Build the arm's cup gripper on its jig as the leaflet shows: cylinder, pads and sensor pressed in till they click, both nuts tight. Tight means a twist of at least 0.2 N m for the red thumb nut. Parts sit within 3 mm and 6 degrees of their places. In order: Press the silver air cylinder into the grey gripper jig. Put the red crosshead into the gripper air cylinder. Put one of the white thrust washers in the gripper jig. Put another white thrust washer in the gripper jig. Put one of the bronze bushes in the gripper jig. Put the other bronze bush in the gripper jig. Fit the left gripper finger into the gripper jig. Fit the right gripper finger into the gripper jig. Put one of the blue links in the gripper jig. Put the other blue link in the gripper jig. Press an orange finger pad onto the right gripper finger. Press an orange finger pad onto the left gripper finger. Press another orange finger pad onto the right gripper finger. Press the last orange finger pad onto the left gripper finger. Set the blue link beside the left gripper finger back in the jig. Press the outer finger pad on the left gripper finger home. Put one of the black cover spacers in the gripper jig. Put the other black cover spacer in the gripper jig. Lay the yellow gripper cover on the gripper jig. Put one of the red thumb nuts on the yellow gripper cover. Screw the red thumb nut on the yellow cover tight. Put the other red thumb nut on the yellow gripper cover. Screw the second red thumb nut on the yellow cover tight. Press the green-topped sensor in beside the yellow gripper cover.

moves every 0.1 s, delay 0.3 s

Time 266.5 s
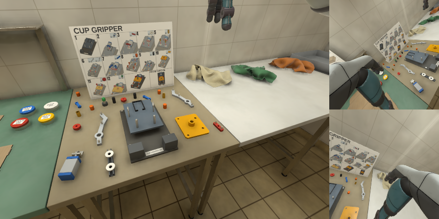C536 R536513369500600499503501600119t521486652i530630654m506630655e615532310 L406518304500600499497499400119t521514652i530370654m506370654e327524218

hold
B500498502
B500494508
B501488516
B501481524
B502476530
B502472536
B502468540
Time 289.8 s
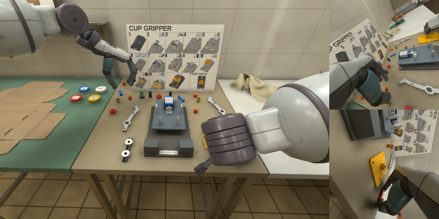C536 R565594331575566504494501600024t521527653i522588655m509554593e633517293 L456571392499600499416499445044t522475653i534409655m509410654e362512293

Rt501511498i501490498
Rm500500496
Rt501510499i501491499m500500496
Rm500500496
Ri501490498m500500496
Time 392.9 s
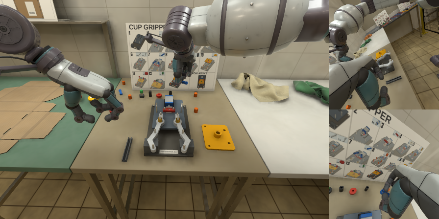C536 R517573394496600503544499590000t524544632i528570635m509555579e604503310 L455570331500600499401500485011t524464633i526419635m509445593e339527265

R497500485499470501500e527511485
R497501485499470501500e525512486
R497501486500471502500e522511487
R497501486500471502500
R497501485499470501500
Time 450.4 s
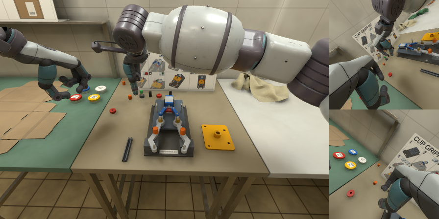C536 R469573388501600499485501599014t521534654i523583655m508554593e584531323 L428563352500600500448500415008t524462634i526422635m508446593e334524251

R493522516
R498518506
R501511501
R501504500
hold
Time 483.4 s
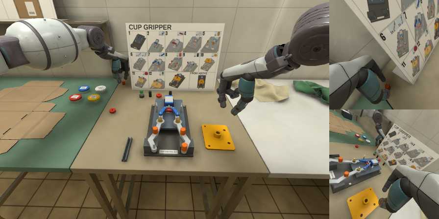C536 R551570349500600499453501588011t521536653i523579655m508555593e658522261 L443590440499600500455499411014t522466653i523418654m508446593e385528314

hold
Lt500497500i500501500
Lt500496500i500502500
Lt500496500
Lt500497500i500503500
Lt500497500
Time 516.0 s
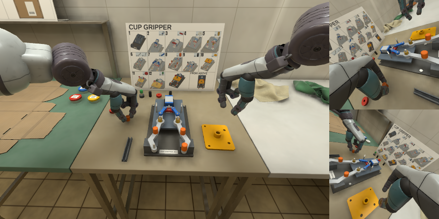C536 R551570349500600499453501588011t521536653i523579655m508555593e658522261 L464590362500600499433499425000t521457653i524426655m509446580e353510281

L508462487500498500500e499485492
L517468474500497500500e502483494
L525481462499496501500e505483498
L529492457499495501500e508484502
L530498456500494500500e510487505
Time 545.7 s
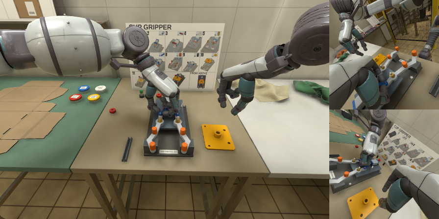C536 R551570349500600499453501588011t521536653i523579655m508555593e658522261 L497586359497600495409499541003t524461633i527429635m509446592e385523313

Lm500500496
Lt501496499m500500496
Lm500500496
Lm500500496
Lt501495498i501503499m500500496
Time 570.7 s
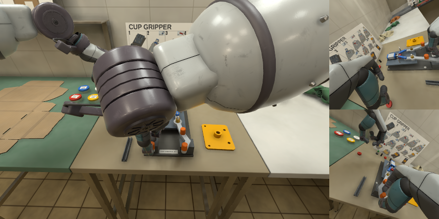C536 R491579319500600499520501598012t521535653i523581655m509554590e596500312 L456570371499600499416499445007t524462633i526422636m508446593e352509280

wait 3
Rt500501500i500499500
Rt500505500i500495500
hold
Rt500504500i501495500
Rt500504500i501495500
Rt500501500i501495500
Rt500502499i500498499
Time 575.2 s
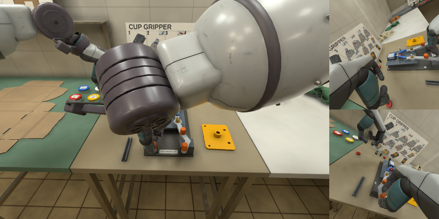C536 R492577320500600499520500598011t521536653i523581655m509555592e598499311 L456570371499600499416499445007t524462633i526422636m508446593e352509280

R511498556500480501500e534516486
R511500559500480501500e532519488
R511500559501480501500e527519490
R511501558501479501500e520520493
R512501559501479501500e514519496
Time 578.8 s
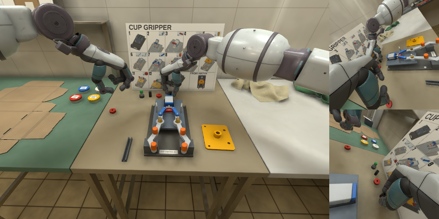C536 R507592409500600499420501560005t521540653i523577655m509555592e607536314 L456570371499600499416499445007t524462633i526422636m508446593e352510281

Rt501504498i501495498m500500499
Rt501508497i501492497m500499496
Rt501510497i501491497
Rm500500496
Rm500500496
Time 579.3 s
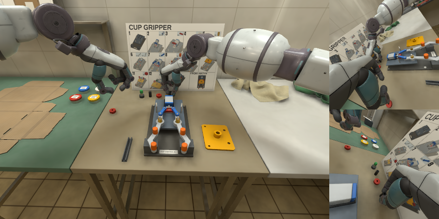C536 R507592409500600499420501560000t521543653i524573655m509555592e607536314 L456570371499600499416499445007t524462633i526422636m508446593e352510281

Rm500500496
Rm500500496
hold
R500499500m500500496
R500496500
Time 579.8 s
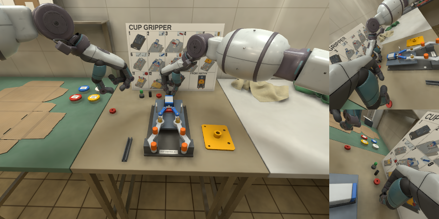C536 R507592409500600499420501560000t521544653i524573654m509554585e607536314 L456570371499600499416499445007t524462633i526422636m508446593e352510281

R500492500e500493500
R500488500i501492498m500501498
R500485500
R500481500
R500473499
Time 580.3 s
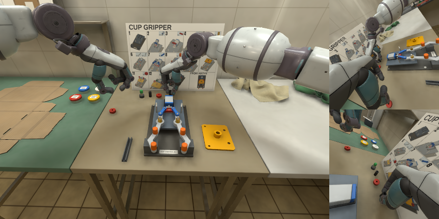C536 R507590409500600499420501560000t521544653i524573654m509554580e607534314 L456570371499600499416499445007t524462633i526422636m508446593e352510280

R500461497500501500500e500478498
R502458487500506500500
R505464471500513500500
R509477457500518500500
R511489450500521500500e531474475
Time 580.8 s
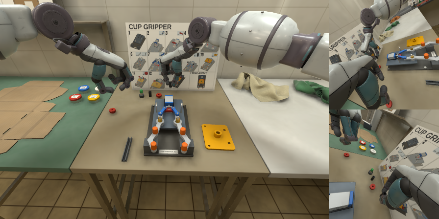C537 R507577409500600499420500560000t521544653i524573655m509555579e607527313 L456570371499600499416499445007t524462633i526422636m508446593e352510280

R511498448499523500500e529475474
R510500447499524500500
R509502448499523500500
R509501451499522499500e514486484
R507504462499517499500
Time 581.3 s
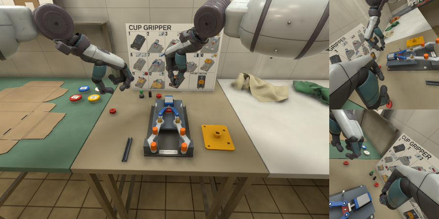C536 R511567387500600500445500583000t521544653i524573655m509555579e622514302 L456570372499600500416499445007t524462633i526422636m508446593e352510281

R504510478499510499500
R501513492
hold
Rt502508498
hold
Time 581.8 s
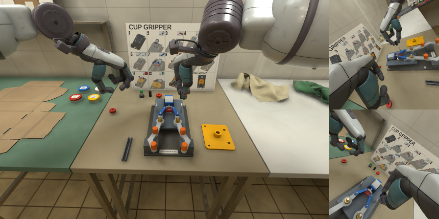C536 R515568365500600501476499597000t521544653i524573655m509555579e629509294 L456570371499600500416499445007t524462633i526422636m508446593e352510281

hold
hold
R500503499501500501500
R501505498502500502500
R501506498501500502500
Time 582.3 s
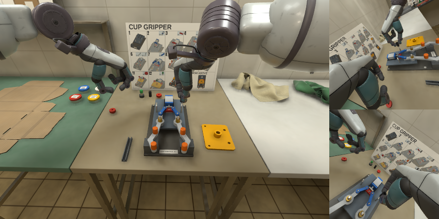C536 R515570364501600499476501597000t521544653i524573655m509555579e629509295 L456570371499600499416499445007t524462633i526422636m508446593e352510281

R501506499
R500505500
hold
hold
hold
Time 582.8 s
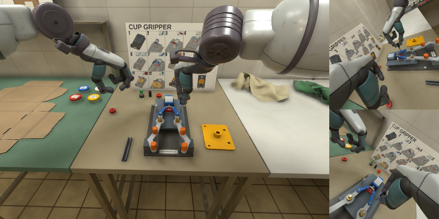C536 R516572364498600501476499597000t522544653i524573655m509555579e630512294 L456570371499600499416499445007t524462633i526422636m508446593e352510280

R500506500
R500512500e500503501
R500517500e499505502
R500517500e500507502
R500515500e502507501
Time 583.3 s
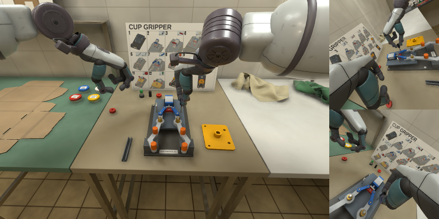C536 R516573364498600501476499597000t522544653i524573655m509555579e631512294 L456570371499600500416499445007t524462633i526422636m508446593e352510281

R500511500e501506501
R500507500e500504501
hold
hold
hold
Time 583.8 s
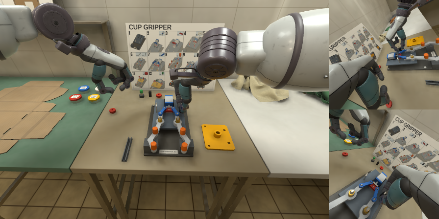C536 R516582364498600501476499597000t522544653i524573655m509555579e631516295 L456570371499600499416499445007t524462633i526422636m508446593e352510281

hold
R500500500t502506498i501493498
Rt500502499i500498499
Rt500499500i500501500
hold
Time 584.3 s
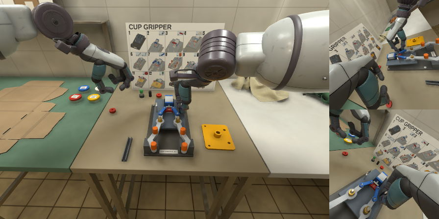C536 R516582364498600501476499597000t522544653i524573655m509555579e631516295 L456570371499600499416499445007t524462633i526422636m508446593e352510280

Rt500499500i500501500
Rt500499500i500501500
Rt500497500i499503500
Rt500497500i499503500
Rt500497500m500500502
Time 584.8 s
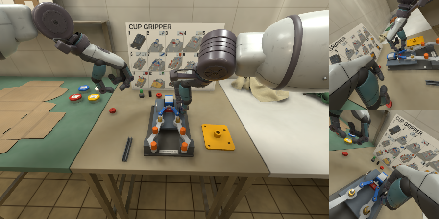C536 R516582364498600501476499597002t521543653i524575655m509555579e631516295 L456570371499600499416499445007t524462633i526422636m508446593e352510280

Rt500498500m500496505
Ri500501500m500499509
Rt500499500m500500505
Rm500500503
Rm500500503
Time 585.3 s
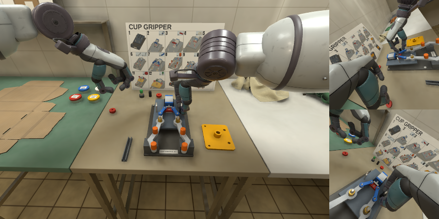C536 R516582364498600501476499597007t521539653i523578655m509554581e631516295 L456570371499600499416499445007t524462633i526422636m508446593e352510280

hold
R500499500m499500503 L500499501500499500500
R500492500m499500503 L497496504500497500500
R500483501t500498500i499502500 L493492509500494500500
R496473505t500497500i499503500m500501502e496486500 L485493520500488500500
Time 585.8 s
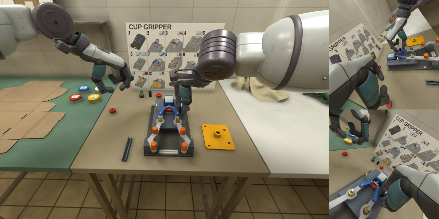C536 R516582364498600501476499597007t521538653i523579655m509553589e631516295 L456570371499600499416499445007t524462633i526422636m508446593e352510280

R491470512500499500500i500502500e490483504 L478497530501481500500
R482479527500497500500e479488514 L474501535501478500500
R473493540499496499500e469496524 L475501535500479500500
R469500547499495499500e463501528 L481501528500484500500
R469502548500495500500e462504527 L487501518501489500500
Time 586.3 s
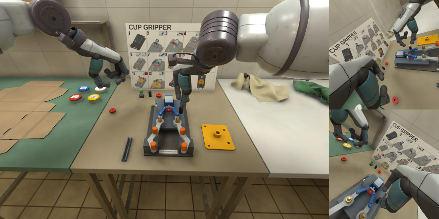C536 R514572367498600501476498597011t521536653i523581655m508554592e628511296 L450567380499600499428499431007t524462633i526422636m508446593e353508281

R470501547501495500500e462505525 L494500508
R470499546501495500500e459504524 L498499502501498501500
R469500546501495499500
R471504545501496500500
R478516533501497500500 L500500500
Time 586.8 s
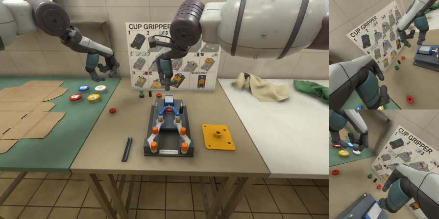C537 R499570390499600499467501594012t521535653i523581655m508554593e609511309 L441568392500600499447499415007t524462633i526422636m508446593e355505282

R488528520501498500500e482515510
R495527509
R500519502
R500511499
hold
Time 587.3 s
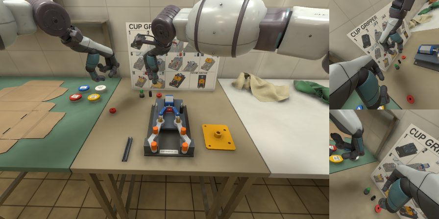C537 R486576409501600498461502592012t521535653i523581655m508554593e591516319 L441568392499600499448499415007t524462633i526422636m508446593e355505282

hold
hold
R498507499 L500500500
R495514497
R493519497
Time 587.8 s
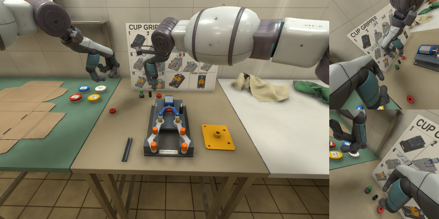C536 R485582410500600499461501592012t521535653i523581655m508554593e590519320 L441568392499600500448499415007t524462633i526422636m508446593e355505282

R494519498e495506503
R497517498
R499512499
R500507500
hold
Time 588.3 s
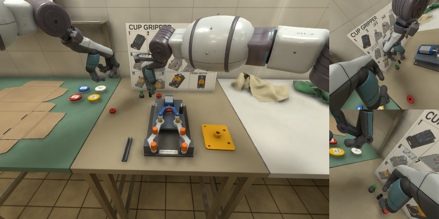C536 R483589409500600499461501592012t521535653i523581655m508554593e589522321 L441568392499600499448499415007t524462633i526422636m508446593e355505282

R500500500
Rt500501500i500498500
Rt500505500i500494500
hold
Ri501494500
Rt501503500i501494500
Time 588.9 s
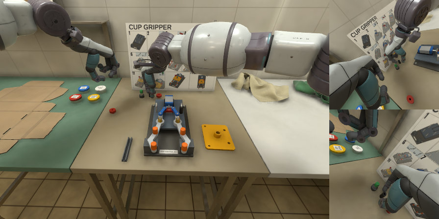C536 R483592409500600499461501592012t521535653i523581655m508554593e589524321 L441568392499600500448499415007t524462633i526422636m508446593e355505282

Rt501503500i501494500
Rt500504500i500494500
Rt500501500i500497499
Rt500505498i501494497m500500498
Rt501508497i502491496m500499496
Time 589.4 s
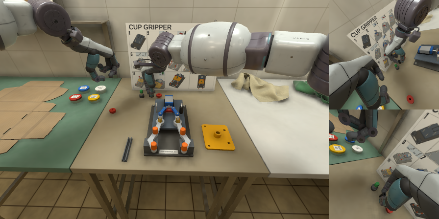C536 R483592409500600499461501592002t521541653i524572656m508554593e589524321 L441568392499600499448499415007t524462633i526422636m508446593e355505282

Rt501509497
Rt501509498m500500496
Rm500500496
Rm500500496
Rm500500496
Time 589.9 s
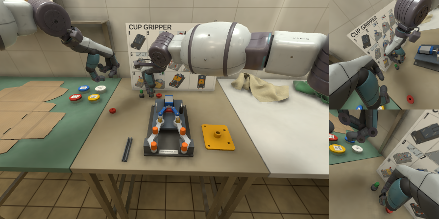C536 R483592409500600499461501592000t521541653i525570655m508553589e589524321 L441568392499600499448499415007t524462633i526422636m508446593e355505282

R500499500
R500497500m500500496
R500494500
R501491500m500501497
R501488500
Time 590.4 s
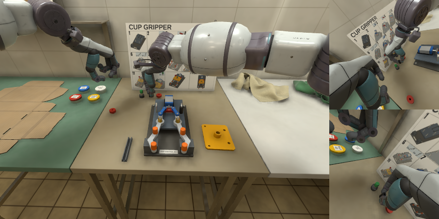C536 R483592409500600499461501592000t521542653i525570655m508554583e589524321 L441568392499600499448499415007t524462633i526422636m508446593e355505282

R500484500
R499478500m500501499e499486498
R500467498500501500500
R501458493500502500500
R504460479500506500500e510475491
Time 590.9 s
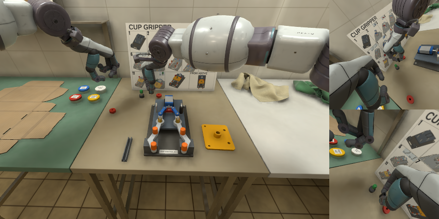C536 R483586409500600499461501592000t521542653i525570655m509555579e589522321 L441568392499600499448499415007t524462633i526422636m508446593e355505282

R508470465500510500500e515472488
R511483455500512499500e519478487
R512496450499514499500e520484487
R511501449499515500500e516484488
R511501449499515500500e514483488
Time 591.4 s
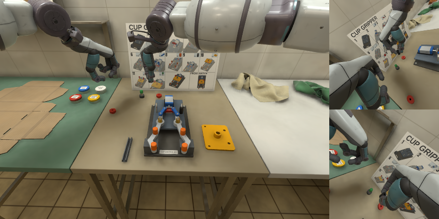C536 R485568401500600500469500595001t521542653i525570655m509556579e593510317 L441568392499600500448499415007t524462633i526422636m508446593e355505282

R511501450499514499500
R510502454498512499500
R507508470498508499500
R503513486499505499500e500499500
R501511496t502509498
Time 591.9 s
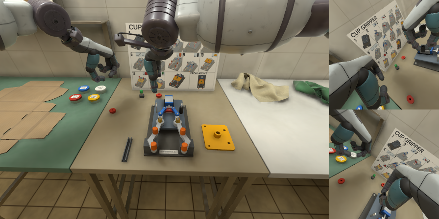C536 R491567374500600501495499600001t521542653i525570655m509556579e603502310 L441568392499600499448499415007t524462633i526422636m508446593e355505282

hold
R500501500
hold
R500501500
R500503501499500499500
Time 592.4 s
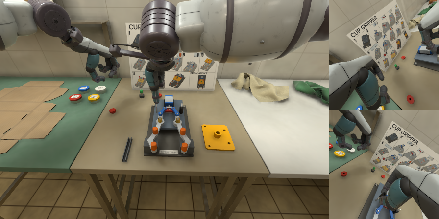C536 R493570365500600500503500600001t522542653i525570655m509556579e604501309 L441568392499600499448499415007t524462633i526422636m508446593e355505282

R500505501498500499500
R499506501
R500506501
hold
hold
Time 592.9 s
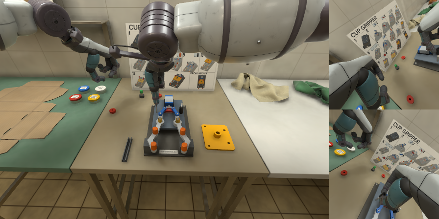C536 R493572365501600498503502600001t522542653i525570655m509556579e603502310 L441568392499600499448499415007t524462633i526422636m508446593e355505282

hold
R500506500
R500512500
R500517500
R500518500e498507503
